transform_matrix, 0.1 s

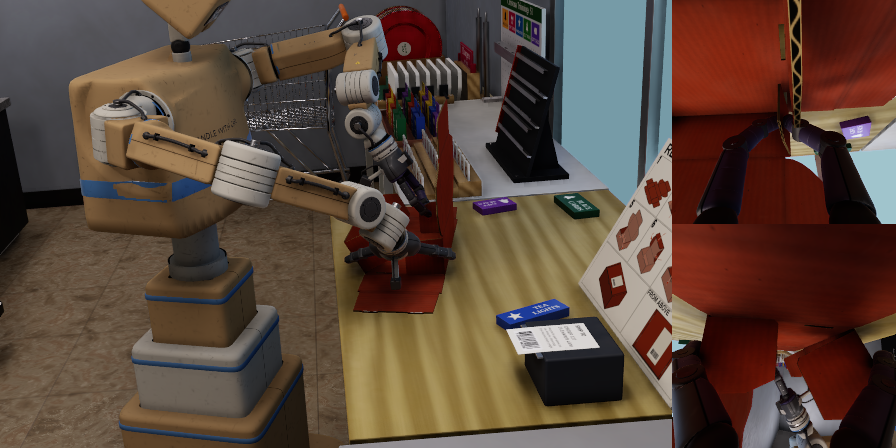R 465 -47 29, -6 81 -59, -99 -10 -5, 126, tips 0 -94 133, 0 104 127. L 475 164 56, 54 3 -84, -5 100 0, 0, tips 0 5 145, 0 -8 146. Base. Camera 807 -1560 669, -28 90 -34, 96 27 -7
right matrix: 0.101 -0.993 -0.056 0.465 -0.582 -0.105 0.807 -0.047 -0.807 -0.049 -0.589 0.029; gripper: 0.126; thumb: 0.000 -0.094 0.133; index: 0.000 0.104 0.127
left matrix: -0.841 -0.055 0.539 0.475 -0.047 0.998 0.027 0.164 -0.539 -0.002 -0.842 0.056; gripper: 0.000; thumb: 0.000 0.005 0.145; index: 0.000 -0.008 0.146
base: 0.000 0.000 0.000

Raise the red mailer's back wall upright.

right matrix: 0.063 -0.995 -0.072 0.471 -0.550 -0.095 0.830 -0.049 -0.833 -0.013 -0.553 0.032; thumb: 0.000 -0.092 0.134; index: 0.000 0.096 0.133
left matrix: -0.847 -0.055 0.529 0.475 -0.047 0.998 0.028 0.164 -0.530 -0.001 -0.848 0.051; thumb: 0.000 -0.007 0.140; index: 0.000 0.013 0.136
